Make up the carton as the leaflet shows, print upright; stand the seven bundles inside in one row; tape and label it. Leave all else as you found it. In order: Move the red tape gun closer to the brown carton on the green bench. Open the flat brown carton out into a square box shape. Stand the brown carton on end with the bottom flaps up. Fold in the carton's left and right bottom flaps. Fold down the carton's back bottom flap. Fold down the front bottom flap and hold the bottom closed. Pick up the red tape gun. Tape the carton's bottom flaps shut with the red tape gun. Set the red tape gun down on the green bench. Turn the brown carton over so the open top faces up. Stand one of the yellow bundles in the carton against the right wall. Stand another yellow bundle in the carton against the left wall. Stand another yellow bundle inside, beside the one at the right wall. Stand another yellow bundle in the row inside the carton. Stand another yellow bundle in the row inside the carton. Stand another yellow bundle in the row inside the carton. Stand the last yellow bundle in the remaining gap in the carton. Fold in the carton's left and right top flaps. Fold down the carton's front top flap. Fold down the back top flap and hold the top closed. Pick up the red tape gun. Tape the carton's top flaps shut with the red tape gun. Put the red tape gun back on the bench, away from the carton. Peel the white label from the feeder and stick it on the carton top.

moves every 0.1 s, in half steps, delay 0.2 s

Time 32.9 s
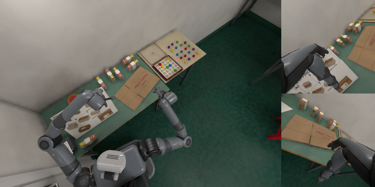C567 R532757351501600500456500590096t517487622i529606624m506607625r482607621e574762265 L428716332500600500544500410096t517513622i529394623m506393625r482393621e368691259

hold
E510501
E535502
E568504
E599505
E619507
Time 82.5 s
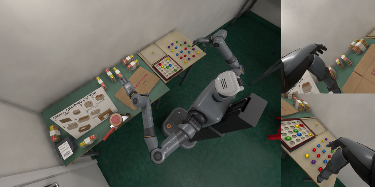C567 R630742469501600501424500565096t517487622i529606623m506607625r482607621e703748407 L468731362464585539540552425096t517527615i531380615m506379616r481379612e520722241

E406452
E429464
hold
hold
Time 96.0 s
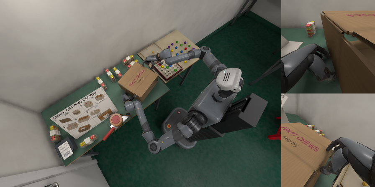C567 R509750425474595481411484544038t517509624i527585625m506544575r487540567e630729442 L467789366534582546585494448036t519490624i527417625m506456575r487460567e520748254

Ri500498500 L498492496498500501500t498497500i500501500
Ri500497500 L493460486493500508500t498496500i500503500
L490430476495500516500t499497500i499507500
L499416476510502520500t500498500i500504500
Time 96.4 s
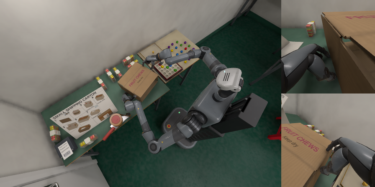C567 R509750425474595481411484544038t517509624i527584625m506544575r487540567e630729442 L467787365533583545585494448037t517489624i527416625m506456575r487460567e520748254

L509416478527502517500t500498500i500504500
L509416482538504516500i500503500
L504414487542506516500t500497500
L503416494544506515500t500492499i499511498m500500499r500500499
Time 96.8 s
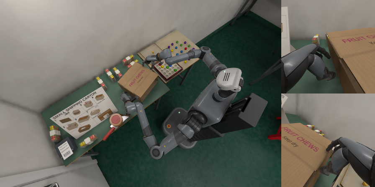C567 R509750425474595481411484544039t517509624i527584625m506544575r487540567e630729442 L466771361523583551585509448032t517487624i526421625m506456575r487460567e522742246

Ri500497501 L504416498546506515500t500499500i500501500
L506416503546508515500m500501500r500501500
L505428506538506512500t500503500m500500501r500500501
L502460504522502507500i500498500
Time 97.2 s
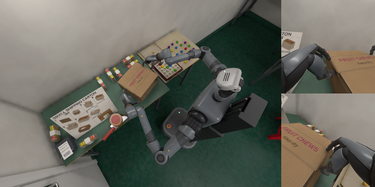C567 R509750425474595481411484543039t517509624i527584625m506544575r487540567e630729442 L467752360517564575580535452022t517481624i526429624m506456574r487460566e529743239

hold
hold
hold
Ri500497499
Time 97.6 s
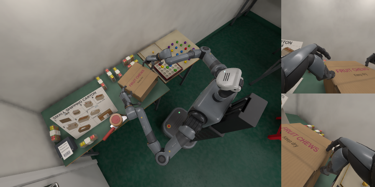C567 R509750425474595481411484543038t517509624i527584626m506544575r487540567e630729442 L468742360515551585576548457028t517484624i526424625m506456575r487460567e531744238

hold
L499500503
L499502503
L501502502
Ri500497500
hold
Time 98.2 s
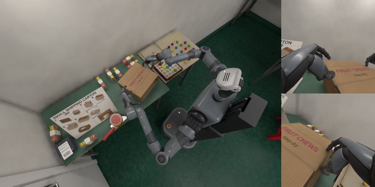C567 R509750425474595481411484544039t517509624i527584625m506544575r487540567e630729442 L467742361515551585577548457028t517484624i526424625m506456575r487460567e530744238

hold
R487508484
R470514464
R462520452
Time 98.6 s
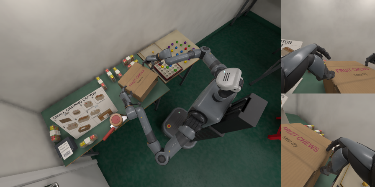C567 R509750425474595482411484544038t517509624i527584625m506544575r487540567e630729442 L468742361515551585577548457028t517484624i526424625m506456575r487460567e531744238

R461526450i500498501
R463532450i500499501
R466536452
R476528467i500501500
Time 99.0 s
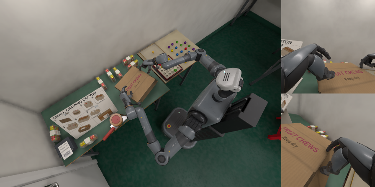C567 R501754415474595481411485543037t517509624i527582625m506544575r487540567e622732439 L468742361515551585577548457028t517484624i526424625m506456575r487460567e531744238

R490514485
R509490513i500502500e512488510
R531466542
R544458558i500501500
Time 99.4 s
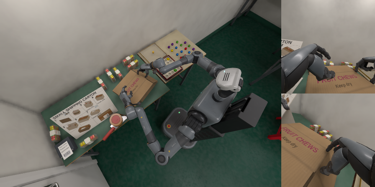C567 R497759410475595481411485543038t517509624i527583625m506544575r487540567e616735435 L467742361515551585577548457028t517484624i526424625m506456575r487460567e531744238

R547468561
R544480558
R537488550
R527496535i500499499
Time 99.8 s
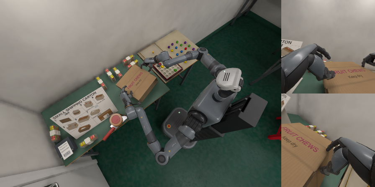C567 R505752420474595481411485543039t517509624i527585625m506544575r487540567e625730440 L468742361515551585577548457028t517484624i526424625m506456575r487460567e531744238

R516500521
R506500508
hold
hold
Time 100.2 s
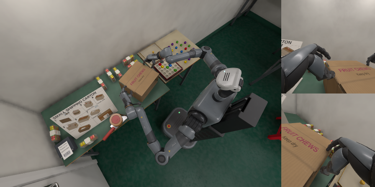C567 R511750429474595481411485543039t517509624i527585624m506544575r487540567e633729443 L468742361515551585577548457028t517484624i526424625m506456575r487460567e531744238

hold
R504496503507508519500t500502500i500495501 L499518498
R508492503513520534500t500503500i499494501 L498538496500502500500
R513496503511534526500i499494501 L499544498502502499500
R511502503504544512500t500503500i500496500e494532489 L501544502
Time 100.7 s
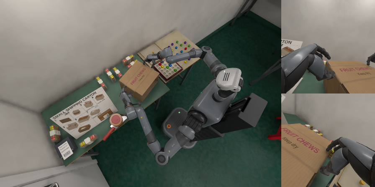C567 R511750429469594484413479545038t517509624i527583624m506544575r487540567e634730443 L467743361515551585577548457028t517484624i526424625m506456575r487460567e531745238

R509512504499536512500t500503500 L501546502502502499500
R511520503497520520500 L501546502
R514528502494498532500t500503500 L503534505501502497500
R515532499493482544500i500497500 L506526508503502496500
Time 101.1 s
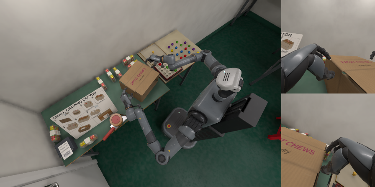C567 R513750431454589499432466565032t517512624i526577625m506544575r487540567e637738440 L468753361517550585576548457028t517484624i526424625m506456575r487460567e532747238

R517536498494474548500t501506500i500492499m500500498r500500498 L505522506504502498500
R513536495494472548500t501511499i499488498m500500497r500500497 L503524505504502498500
R512540494494472548500t500501500i500501500m500500501r500500501 L503524505504504498500
R512538496494474546500m500500502r500500502 L503522505
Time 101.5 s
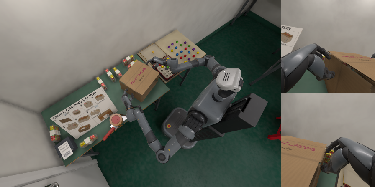C567 R515755431431572490439449561028t517515624i526576625m506544575r487540567e651752435 L469760362519548586576548457028t517484624i526424625m506456575r487460567e533752241

R509528500497486529500i501508501r500500502 L502512504502502499500
Rt500497500 Le497496499
R500502500499498503500i500501500
R500500500
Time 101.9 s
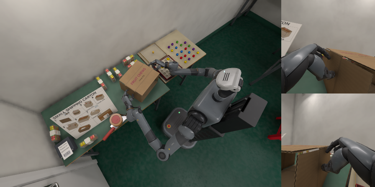C567 R517762430416549475446434553026t517517624i526576625m506544575r487540567e656771417 L469764363521546586576548456028t517484624i526424625m506456575r487460567e535757244

hold
hold
hold
L502498499
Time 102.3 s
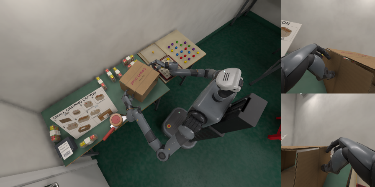C567 R517763430416548475447434553028t517516624i526577625m506544575r487540567e656772416 L469764363521546586576548456028t517484624i526424625m506456575r487460567e535756243

hold
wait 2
R495500496498498501500 L502500499501500497500
R490500494496496502500 L504500500503502496500
R488500490496494502500 L505502502505504497500
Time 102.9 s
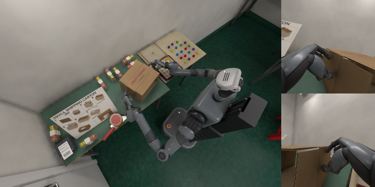C567 R517763430416548474446434553028t517516624i526577625m506544575r487540567e656772416 L469764363521546586576548456028t517484624i526424625m506456575r487460567e535756243

R488500490497494504500 L506502503505504497500
R490500489
Ri500499500
R496500488500498500500 Li500499500
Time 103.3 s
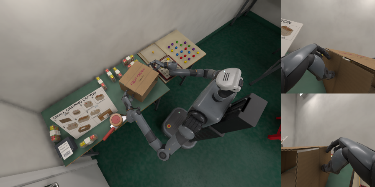C567 R516763429416546471446435553028t516516623i526577625m506544575r487540567e654772416 L469764363523543587577547456028t516484623i526424625m506456575r487460567e536759244

hold
R494496489499496498500 L508496507499502498500
R487476489491496487500t502499500 L502478504491502487500
R480456488483494475500 L497458499483500475500t502500500
